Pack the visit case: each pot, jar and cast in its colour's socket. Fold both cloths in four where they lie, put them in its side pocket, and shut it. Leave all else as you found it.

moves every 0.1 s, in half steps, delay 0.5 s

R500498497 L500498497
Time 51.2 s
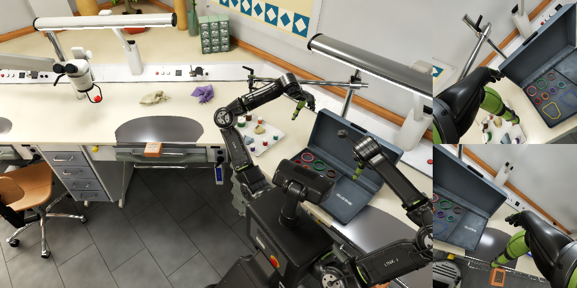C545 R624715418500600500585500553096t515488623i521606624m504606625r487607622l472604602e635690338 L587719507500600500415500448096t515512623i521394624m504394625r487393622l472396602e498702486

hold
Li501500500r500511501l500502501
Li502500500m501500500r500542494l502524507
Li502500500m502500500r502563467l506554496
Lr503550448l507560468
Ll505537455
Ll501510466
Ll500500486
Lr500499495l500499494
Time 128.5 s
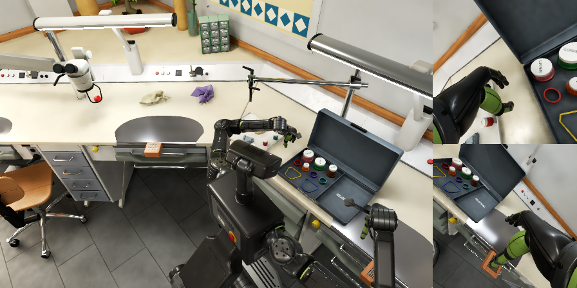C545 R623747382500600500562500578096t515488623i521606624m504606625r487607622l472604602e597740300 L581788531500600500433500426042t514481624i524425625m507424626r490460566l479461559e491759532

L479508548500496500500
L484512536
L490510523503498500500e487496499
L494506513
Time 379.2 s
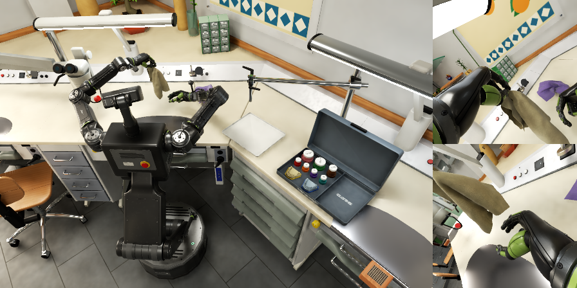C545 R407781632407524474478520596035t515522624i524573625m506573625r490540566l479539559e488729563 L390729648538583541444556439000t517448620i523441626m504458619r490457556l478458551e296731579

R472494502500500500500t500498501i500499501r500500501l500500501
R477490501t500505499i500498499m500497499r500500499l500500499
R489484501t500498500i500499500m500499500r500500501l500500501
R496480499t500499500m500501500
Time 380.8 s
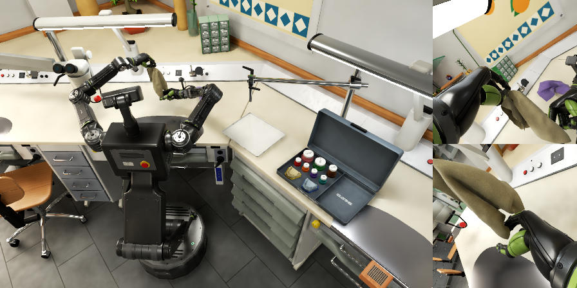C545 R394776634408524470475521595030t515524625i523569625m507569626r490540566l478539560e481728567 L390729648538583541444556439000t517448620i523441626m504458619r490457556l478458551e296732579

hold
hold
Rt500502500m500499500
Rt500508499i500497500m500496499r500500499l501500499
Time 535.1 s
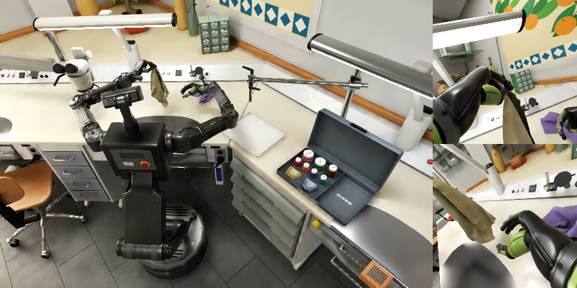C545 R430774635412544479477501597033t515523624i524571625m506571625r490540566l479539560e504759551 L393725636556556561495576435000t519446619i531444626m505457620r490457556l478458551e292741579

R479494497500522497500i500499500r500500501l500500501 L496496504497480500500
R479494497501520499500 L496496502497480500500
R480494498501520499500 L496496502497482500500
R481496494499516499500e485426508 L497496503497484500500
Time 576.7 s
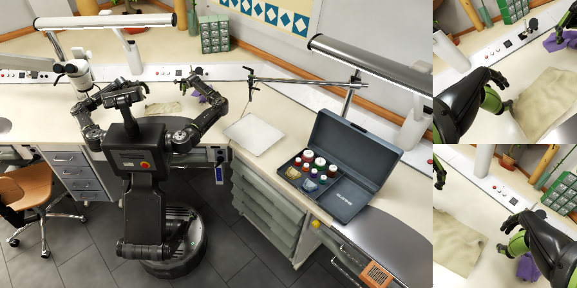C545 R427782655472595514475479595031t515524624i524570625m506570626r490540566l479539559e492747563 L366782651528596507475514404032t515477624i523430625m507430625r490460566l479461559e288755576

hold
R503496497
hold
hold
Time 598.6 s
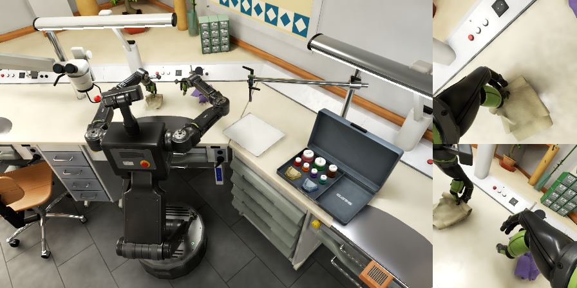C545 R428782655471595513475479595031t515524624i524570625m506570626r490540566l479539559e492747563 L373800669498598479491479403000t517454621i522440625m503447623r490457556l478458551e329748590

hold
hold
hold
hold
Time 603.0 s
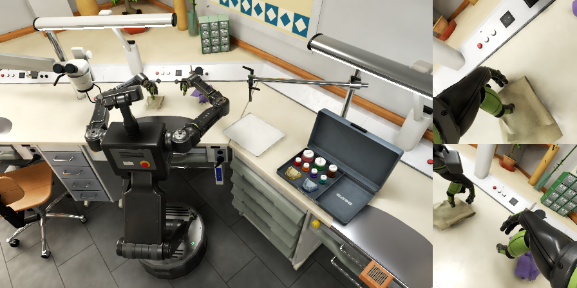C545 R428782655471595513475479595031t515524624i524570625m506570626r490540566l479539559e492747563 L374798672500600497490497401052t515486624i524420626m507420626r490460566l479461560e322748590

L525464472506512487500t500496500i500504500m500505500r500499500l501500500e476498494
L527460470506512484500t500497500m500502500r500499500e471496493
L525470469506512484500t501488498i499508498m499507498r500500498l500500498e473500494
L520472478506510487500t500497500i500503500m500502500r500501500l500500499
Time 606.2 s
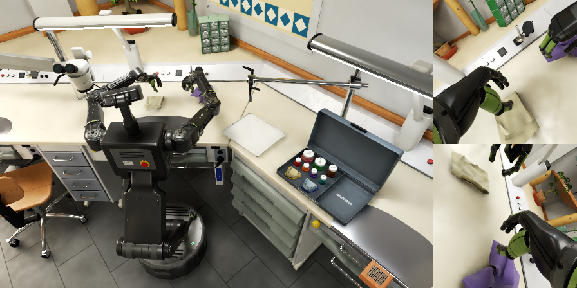C545 R436791670503594535414484549036t515521624i524572625m506572626r490540566l479539559e478754572 L385779664516598507474511404035t515478624i524428625m506428625r490460566l478461559e312742587

R507514507512482492500
R506508503508488494500
hold
hold
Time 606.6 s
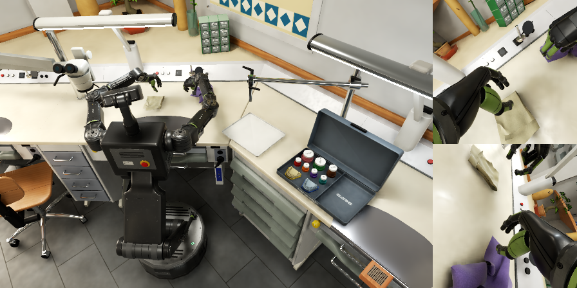C545 R438795675502588547406486530036t515521624i524572625m506572626r490540566l479539559e473758574 L385779664516598507474511404035t515478624i524428625m506428625r490460566l478461559e312742587

hold
hold
R499502501500506500500
R499508504501512501500
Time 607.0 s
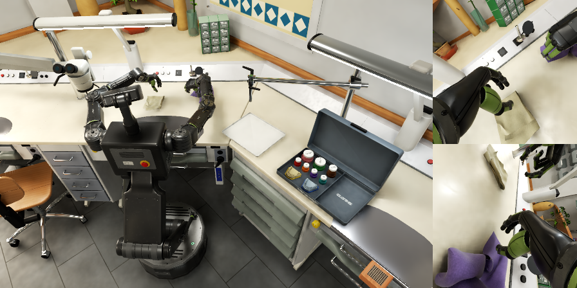C545 R440798677500584554402489518036t515521624i524572625m506572626r490540566l479539559e470759575 L385779664516598507474511404035t515478624i524428625m506428625r490460566l478461559e312742587

R497512506501514501500
R499512507501514501500
R499512507500514503500
R497512506500512503500
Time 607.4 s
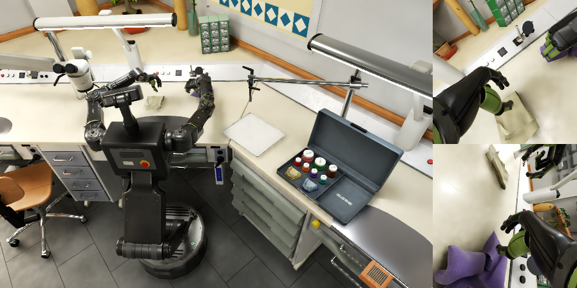C545 R440798678501584554402489519036t515521624i524572625m506572626r490540566l479539559e469759575 L385779664516598507474511404035t515478624i524428625m506428625r490460566l478461559e312742587

R499510501500508500500
R499508499
R498506496
R498506496
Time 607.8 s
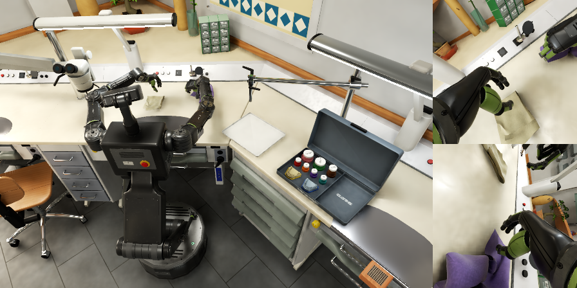C545 R440801680506584554405488529036t515521624i524572625m506572626r490540566l479539559e469761575 L385779664516598507474511404035t515478624i524428625m506428625r490460566l478461559e312742587

R501508496
R501510496
R501510496
hold
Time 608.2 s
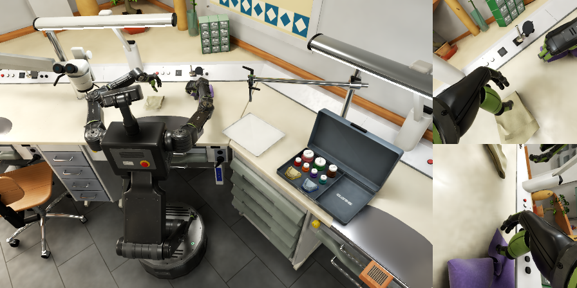C545 R440804681508584553406488532036t515521624i524572625m506572626r490540566l479539559e468762575 L385779664516598507474511404035t515478624i524428625m506428625r490460566l478461559e312742587

Rt503499501
Rt504499501
hold
Rt505498501
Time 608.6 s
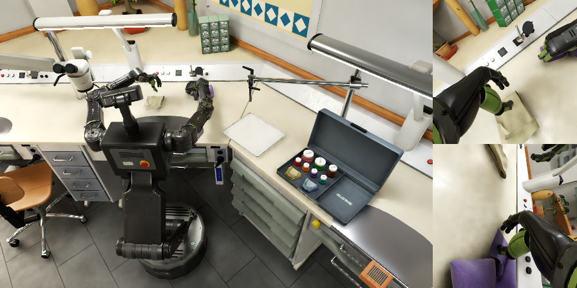C545 R440804681508584554406488533036t513522624i524572625m506572626r490540566l479539559e468762575 L385779664516598507474511404035t515478624i524428625m506428625r490460566l478461559e312742587

hold
R501508496499500499500t506498500
R501508496498500496500
hold
R501506496497500497500t504500500m500499499
Rt502505500i500498500m500497499r500500499
Rt502512498i499495499m500494498r500500497l500501498
R501508496500500500500t502521495i499490498m500490497l501500497
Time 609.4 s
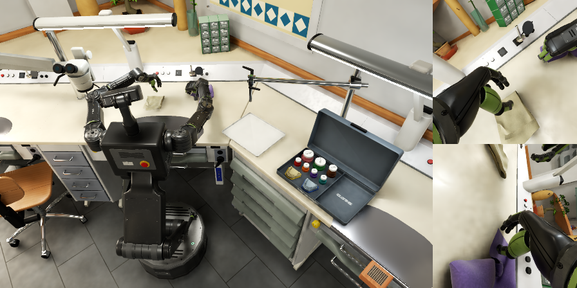C545 R440804681509584553406489533036t513522624i524572625m506572626r490540566l479539559e468762575 L385779664516598507474511404035t515478624i524428625m506428625r490460566l478461559e312742587

Rt503526492i499485497m499488496r500500497l501500497
R504506496499500501500t501518494m499491497r500500497l501501498
Rt500505499i500493499m500496500r500500497l501500498
R503504494501500501500t498479507i502508503m501509504r500500502l500500503
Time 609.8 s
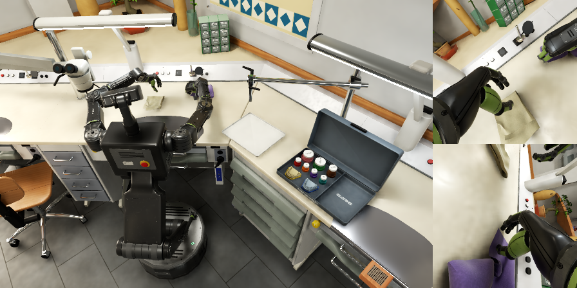C545 R440804681510584553406491533033t515523624i524572625m506570625r490540566l479539559e467762576 L385779664516598507474511404035t515478624i524428625m506428625r490460566l478461559e312742587

Rt498479507m501508504r500499503l500500503
Ri502510504l500501503
R501506496499500501500t499496501i502507503m500500501r500500502l500500502
Ri502506502
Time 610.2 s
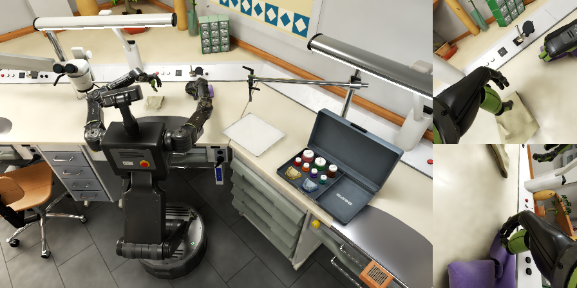C545 R439804681509584553406489532000t517549617i522560623m505558621r490540562l479540556e467762576 L385779664516598507474511404035t515478624i524428625m506428625r490460566l478461559e312742587

R498508496499500501500t500501500i501502501m500500501
Rt501507499i500498499m500498499r500501500
R498508496500500500500t501513497i499494498m500495498r500501498l500500498
Rt502521493i499490497m499491496r500500497
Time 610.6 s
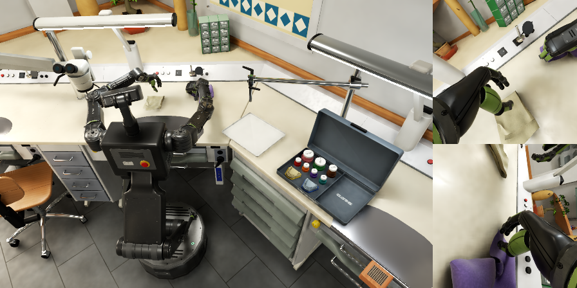C545 R440804681508584554406488533021t515529624i523564625m506565625r490539564l479540558e468762575 L385779664516598507474511404035t515478624i524428625m506428625r490460566l478461559e312742587

R501506496500500500500t502520492i499489497m499491496r500500497l501500497
Rt501512496i499492498m500494498r500500497
Rt501502500i500496499m500499500r500500497l501501498
Rt501502500i500495499m500499501r500500497l500500498
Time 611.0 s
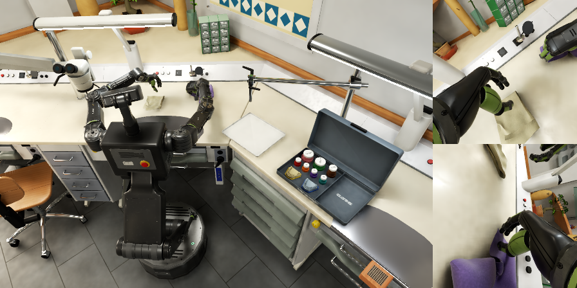C545 R440804681507584554406487533016t515532624i523562625m506564625r490540565l479539559e468763575 L385779664516598507474511404035t515478624i524428625m506428625r490460566l478461559e312742587

Rt500501500r500500497l500500498
Rt500502500r500501497l500500498
Rt500504499i499494498m500498499l500501498
Rt501506498i499493498m500497499l500501498
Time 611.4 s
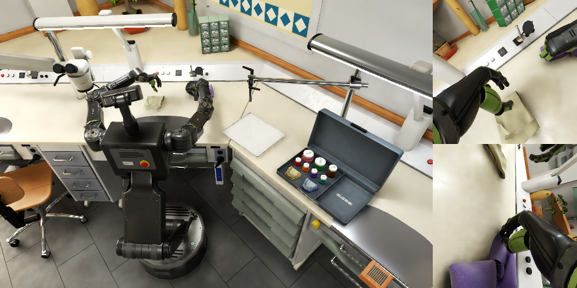C545 R439804681506584554407486533000t516548619i522557624m506556622r490540561l479539556e468763575 L385779664516598507474511404035t515478624i524428625m506428625r490460566l478461559e312742587

Rt501508496i499492497m500496498r499501499
Rt502514493i498489496m500493497r499501499l500501499
Rt502513494l500501499
Rr500501499
R505506494r500501499
Rt501510496i499490497m500495499
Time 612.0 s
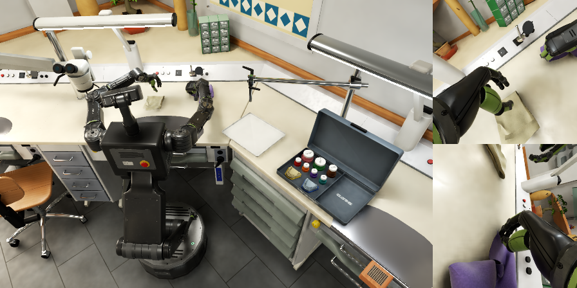C545 R439804681506584554407486533000t516549620i523556624m506554622r490542557l478541552e468763575 L385779664516598507474511404035t515478624i524428625m506428625r490460566l478461559e312742587

R504506496t499493505i501498501m500500503r500498510l501497508
Ri501497501
Rt499497503i501496500m500497501
Rt499502501i500494500m500496501
Rt500504500i500493499m500495500
Ri500493498m500494499
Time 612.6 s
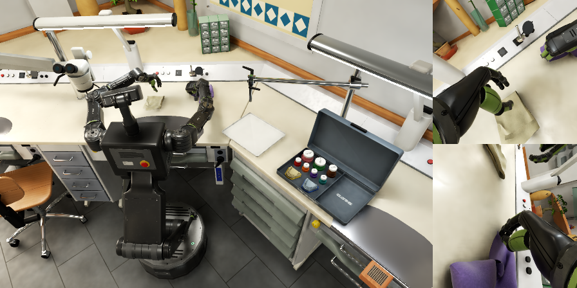C545 R439804681506584554407486533000t516549620i523556625m506553623r490542556l478541551e469763575 L385779664516598507474511404035t515478624i524428625m506428625r490460566l478461559e312742587

Rt501514495i498491497m499492496r500500499
Rt502527488i496485494m498486492r500500497l500501498
Rt504539480i493480491m498481488l501500497
Rt504539479m497481488r500500497l501500497
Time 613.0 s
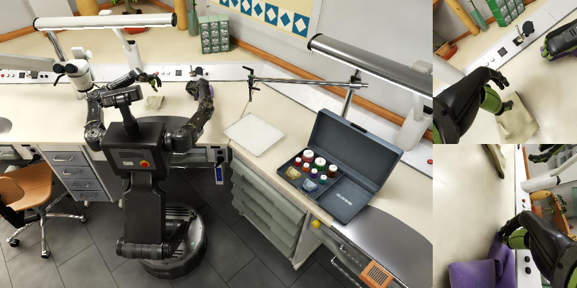C545 R439804681506584554407485533000t515543625i524553626m506552626r490540566l479539559e469763575 L385779664516598507474511404035t515478624i524428625m506428625r490460566l478461559e312742587

Rr500500497l501501497
Rr500500497l500500498
Rr500500497l500500498
Rr500501497l500500498
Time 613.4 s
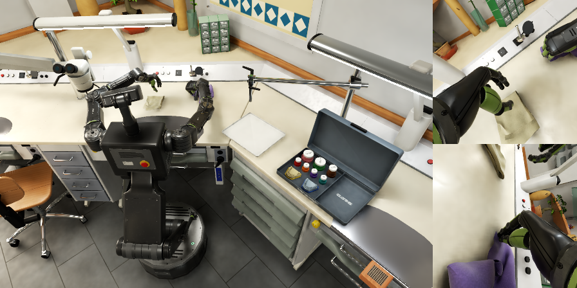C545 R439803681506584555407485533000t516546625i526548625m507549626r490540564l479539558e469763575 L385779664516598507474511404035t515478624i524428625m506428625r490460566l478461559e312742587

Rl500501498
Rr500501498l500501498
Rr500501498
Rl500501499
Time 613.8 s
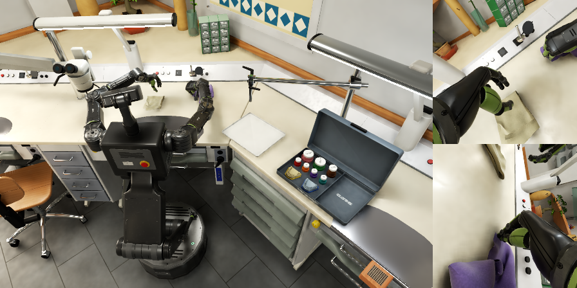C545 R439804681506584554407486533000t516548624i525548625m506547625r490540560l479539555e469763575 L385779664516598507474511404035t515478624i524428625m506428625r490460566l478461559e312742587

Rr499501499l500501499
Rr499501499l500501499
hold
hold
Rr500501500
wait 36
R501510493
R497510489
R489508485
R482508478
R477508474e524504492
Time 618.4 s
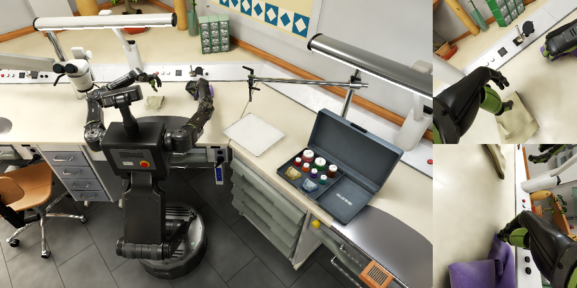C545 R439803681506584554407486533000t516548624i525548625m506547625r490543556l478542551e469763575 L385779664516598507474511404035t515478624i524428625m506428625r490460566l478461559e312742587

R476508476e519500493
R477506477
R476506479499498501500
R476506479
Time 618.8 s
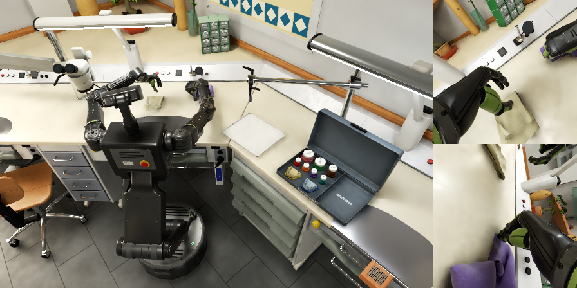C545 R438804679507584554407486533000t515548624i525547625m506547625r490543556l478542551e472764573 L385779664516598507474511404035t515478624i524428625m506428625r490460566l478461559e312742587

R476506476
R478506470499496499500
R480506469499494499500t499498500i499502500m500504500l500500501
R481506467499494499500t499495500i500503501m499504501r500498504l501499504
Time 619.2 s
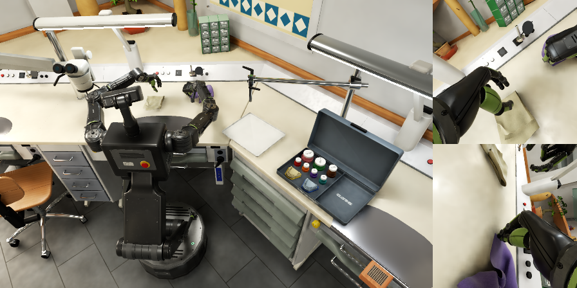C545 R434804675507584554407486533000t515548624i525547625m506547625r490543556l478542551e477763571 L385779664516598507474511404035t515478624i524428625m506428625r490460566l478461559e312743587

R478506467500494500500t499495499i500503501m499504501r500498506l501498506
R478506467500494500500t500500498i501500500m499500500r500498506
R481506467499492499500t500500499m500501500
R481504467497492500500t500502499m499500500r500500501
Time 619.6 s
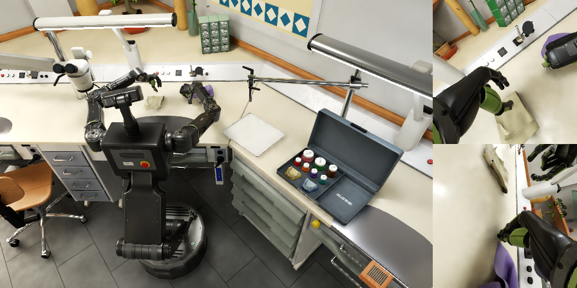C545 R429804670505584554406486531000t516548624i525548625m506547625r490543556l478542551e480763570 L385779664516598507474511404035t515478624i524428625m506428625r490460566l478461559e312743587

R481506467497494500500i500501500m500501500r500500499l500500499e511496494
R480506466499494499500
R482504466499492499500t500502499r500500498
R482504466499492499500i501501501m500501501l501501499
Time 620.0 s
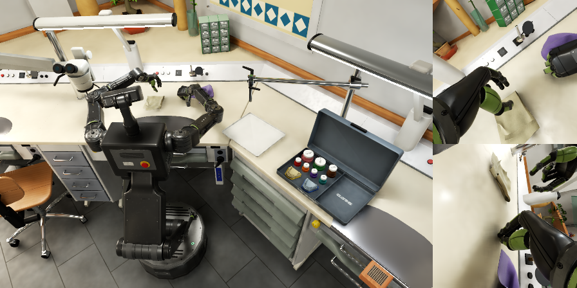C545 R425804664503583555405486527000t515544623i525549625m505549625r490541562l479540556e484763567 L385779664516598507474511404035t515478624i524428625m506428625r490460566l478461559e312743587

R482504466500492500500
R484504464499492501500t499501499
R485504465497492500500i501501500
R485504465499492499500
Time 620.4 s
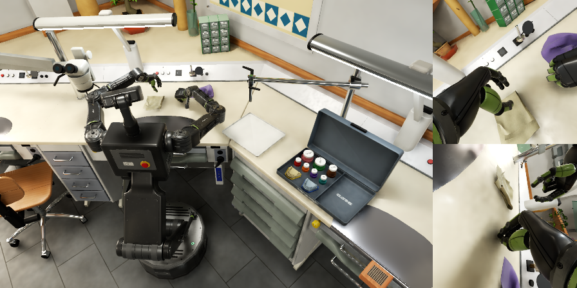C545 R421804658501584555404486523000t515544623i524549625m505550625r490541562l478540556e487762566 L385779664516598507474511404035t515478624i524428625m506428625r490460566l478461559e312743587

R485504465499492499500
R485504465499490499500i501502501m499501501
R484504467500492500500
R489504474500494500500t500501499
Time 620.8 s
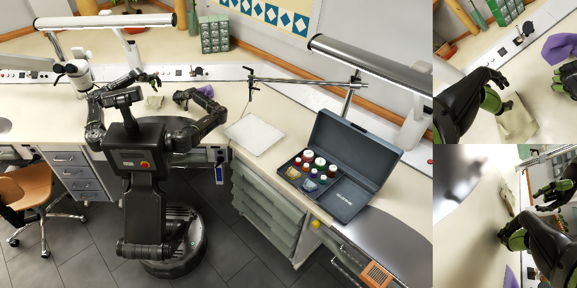C545 R418804652497584555403485517000t515544623i525549625m505550625r490541561l479540555e489763564 L385779664516598507474511404035t515478624i524428625m506428625r490460566l478461559e312743587

R492504482
R497504489499498499500
hold
hold
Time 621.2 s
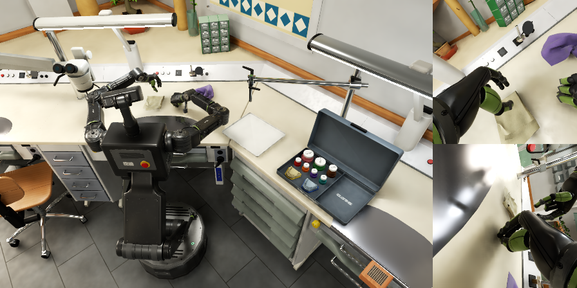C545 R414804645494584554402486511000t514544622i525549625m504550625r490541561l479540555e492763562 L385779664516598507474511404035t515478624i524428625m506428625r490460566l478461559e312743587

R501498499497502500500
R503492500497504500500
R504482504497508500500t500499501i501504501m501501500r500500501l500500501
R508472509496512502500t500494501i500505500m501505500r500500502l501499502e496478507
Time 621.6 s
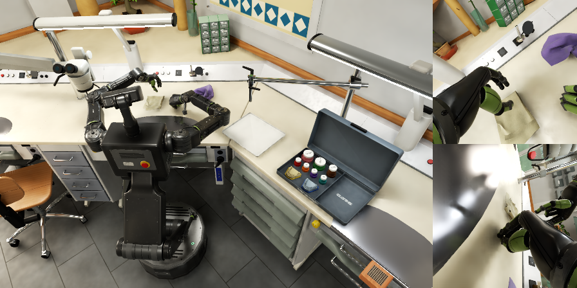C545 R413804643493584555401486509000t514544622i525549625m504550626r490541561l479540555e492763561 L385779664516598507474511404035t515478624i524428625m506428625r490460566l478461559e312743587

R511468512493516502500t499491501i500506500m500508500r500498503l500499504
R512472513493522502500t500491501i500508500m501508500r500499503l500499503
R515478516490526505500i501511501r500500502
R517482520489530506500t501496501i500508499m501504500r500500502l500500501
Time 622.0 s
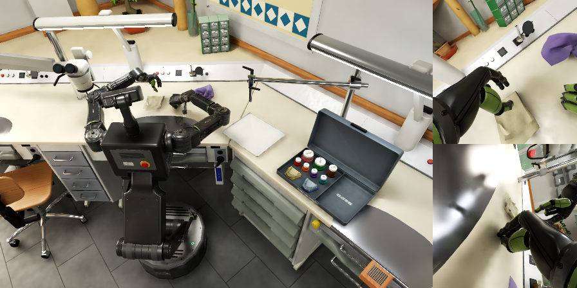C545 R414803643495585553402486513000t515544622i526551626m504551626r490541561l479540555e492762562 L385779664516598507474511404035t515478624i524428625m506428625r490460566l478461559e312743587

R520482523489532506500r500501502
R518484522489532506500t500497500i499503499m500503499
R518484522489532506500t500498500m501502500
R520482523489534506500t500497501i499502500m501503500
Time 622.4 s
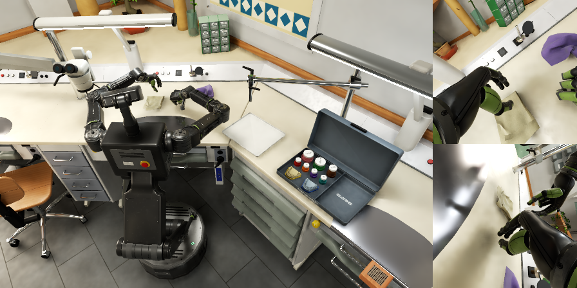C545 R417797646500588548405485528009t514534623i525557626m505559626r490540565l479539559e492757563 L385779664516598507474511404035t515478624i524428625m506428625r490460566l478461559e312743587

R520482523489534506500
R518484522489532506500t500497500i499503500m500503500e485484511
R518484522491532508500e482482514
R520484523489532506500t500497500i500503500m500503500
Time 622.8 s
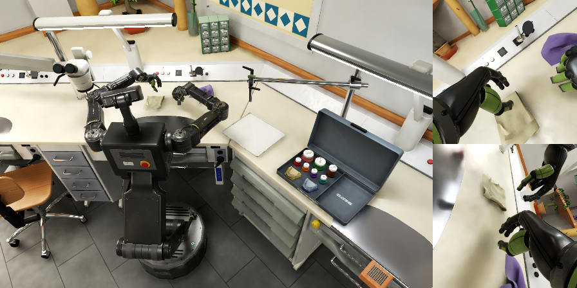C545 R421795651507592539416484551017t515531624i525563625m506563625r490540566l478539560e490755565 L385779664516598507474511404035t515478624i524428625m506428625r490460566l478461559e312743587

R520486523489532506500
R518492522491534508500t501498500i500502500m500502500
R518500522492534509500
R517506523495532509500t500498500i500502500m500501500
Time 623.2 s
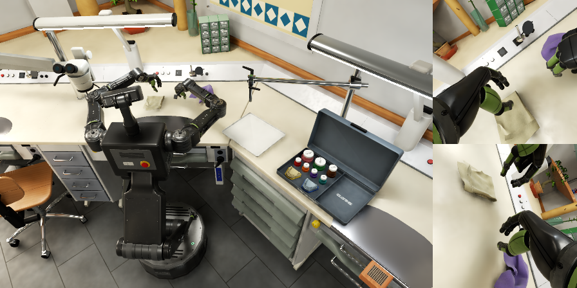C545 R426792656510595529432485572023t514528624i523566625m506566626r490541567l478539560e487751567 L385779664516598507474511404035t515478624i524428625m506428625r490460566l478461559e312743587

R515510522495532509500
R517512520495534509500t500498500i500502500m500502500
R518512522495534509500
R518512522496534507500t500498500i500502500m500502500
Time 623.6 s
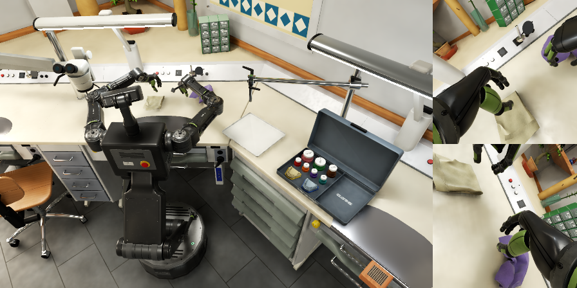C545 R430790661510598519453488587028t515526624i524568626m506568626r490541567l478539560e483750570 L385779664516598507474511404035t515478624i524428625m506428625r490460566l478461559e312743587

R517510520496534507500i500501500
R517510520495534509500t500498500i500502500m500502500e467500513
R515510522495534509500i500501500e460496518
R517510520496532507500i500501500
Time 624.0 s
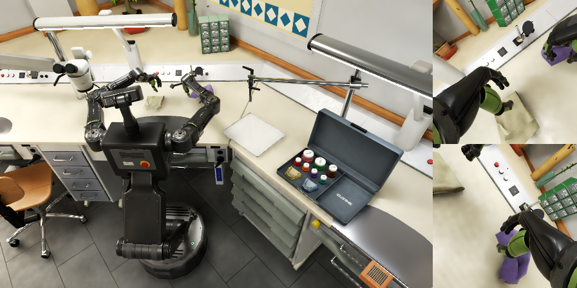C545 R434793667507599513477489597032t515524624i524570626m506570626r490541567l478539560e478751572 L385779664516598507474511404035t515478624i524428625m506428625r490460566l478461559e312743587

R512508513497524506500
R508498509499514504500
R503500503499506501500
hold
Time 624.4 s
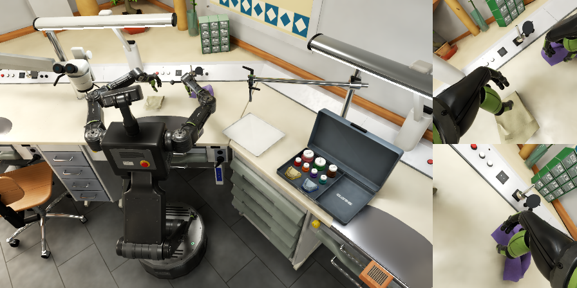C545 R437796672503600507503493600035t515522624i524572626m506572626r490541567l478539560e471751575 L385779664516598507474511404035t515478624i524428625m506428625r490460566l478461559e312742587

hold
hold
hold
R501504501500510500500
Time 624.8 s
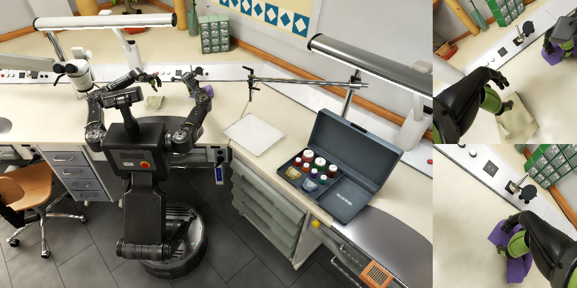C545 R439797674501600505515495599036t515522624i524572626m506573626r490541567l478539560e467751577 L385779664516598507474511404035t515478624i524428625m506428625r490460566l478461559e312743587

R502512507500518500500
R499516510500522500500
R501516511500522500500
R500516508500522500500
R502514507499520499500
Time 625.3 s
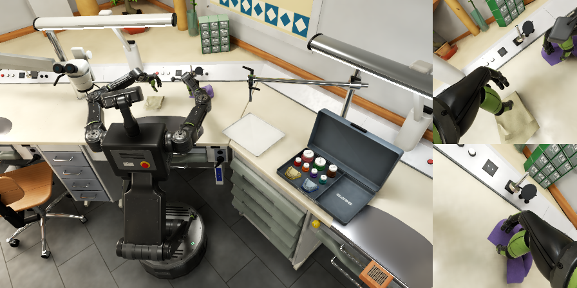C545 R439798675501600505518495598036t515522624i524572626m506573626r490541567l478539560e466751577 L385779664516598507474511404035t515478624i524428625m506428625r490460566l478461559e312743587

R502510504499512499500
R501506499
R501504496
R501504496
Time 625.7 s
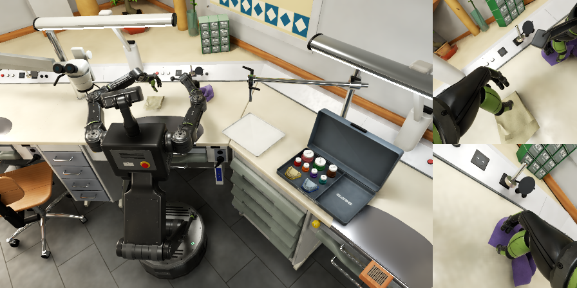C545 R439802678501600504534496594036t515521624i524572626m506573626r490541567l478539560e457753579 L385779664516598507474511404035t515478624i524428625m506428625r490460566l478461559e312743587

R500506494
R500506494
hold
hold
